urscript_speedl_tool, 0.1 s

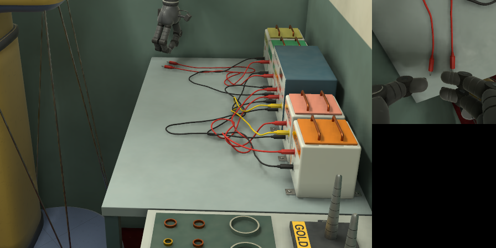R -68 626 1982, -6 100 3, -49 -1 -87, 20, tips 0 -22 158, 15 21 160, -15 21 160. Base. Camera 682, 0 43 90, 100 0 0

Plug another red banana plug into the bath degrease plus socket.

speedl(in_tool([0.076, -0.036, 0.114, -0.19, 0.08, 0.13]), a=5)
rq_move(222)
set_thumb([0.000, 0.000, 0.000])
set_index([0.000, 0.000, 0.000])
set_middle([0.000, 0.000, 0.000])
set_base([0.000, 0.000, 0.00])
